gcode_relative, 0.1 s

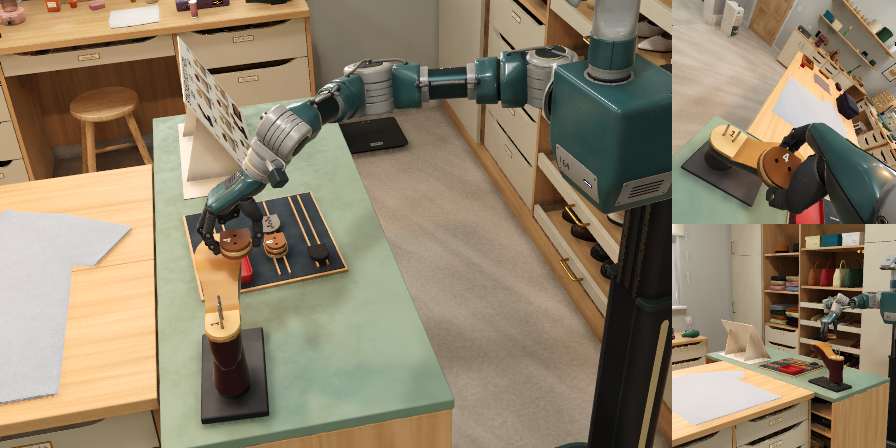R 706 -100 272, 0 1 -100, 98 -20 0, 52, tips 15 12 124, 24 79 125, 7 80 125, -10 42 56, -22 42 51. Base. Camera 879 1144 1129, -23 -80 -56, -95 31 -6

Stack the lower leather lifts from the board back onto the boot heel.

G91 G1 X12.0 Y20.2 Z0.2 A0.3 B0.1 C-0.5 S38.0
